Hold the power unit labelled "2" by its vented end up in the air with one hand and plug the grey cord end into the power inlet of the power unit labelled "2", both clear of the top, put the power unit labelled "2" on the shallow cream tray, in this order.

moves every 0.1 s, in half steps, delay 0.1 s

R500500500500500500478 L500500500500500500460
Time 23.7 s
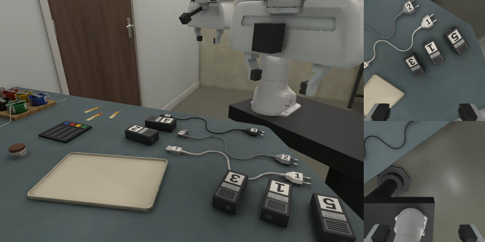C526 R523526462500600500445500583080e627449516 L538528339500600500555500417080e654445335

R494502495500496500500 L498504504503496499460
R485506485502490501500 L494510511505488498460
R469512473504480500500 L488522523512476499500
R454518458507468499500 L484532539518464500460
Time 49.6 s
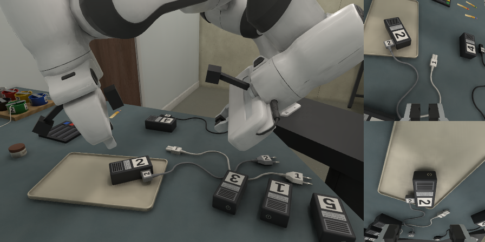C526 R464558354529595510467500594058e536503429 L519556363434569529518476596009e637458347

hold
hold
R502500501
hold
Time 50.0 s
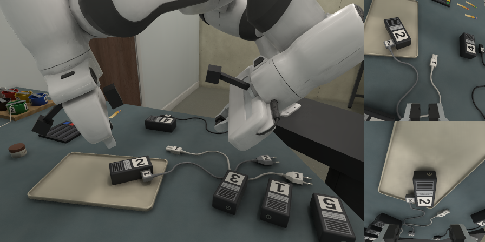C526 R464558354529595510467500594058e536503429 L518556363434569529518476596009e637458347

hold
hold
hold
hold
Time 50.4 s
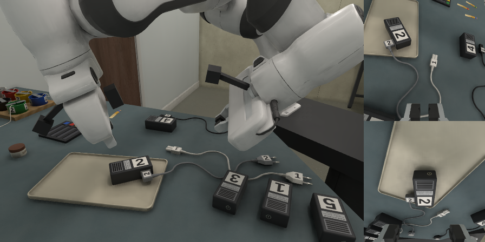C526 R464558354529595510466500594058e536502429 L518556363434569529518476596009e637458347

hold
hold
hold
hold
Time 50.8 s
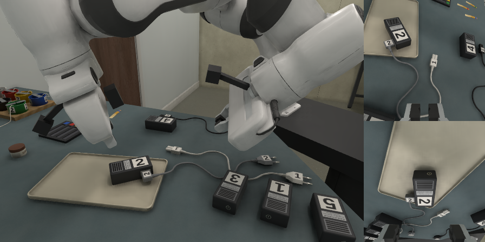C526 R464558354529595510466500594058e536502429 L518556363434569529518476596009e637458347

hold
hold
hold
hold
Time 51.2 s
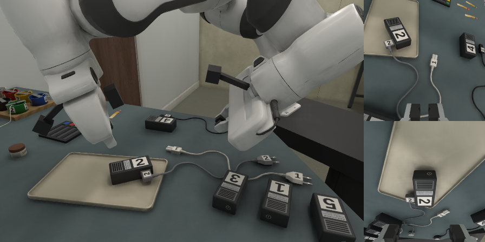C526 R464558354529595510466500594058e536502429 L518556363434569529518476596009e637458347

done
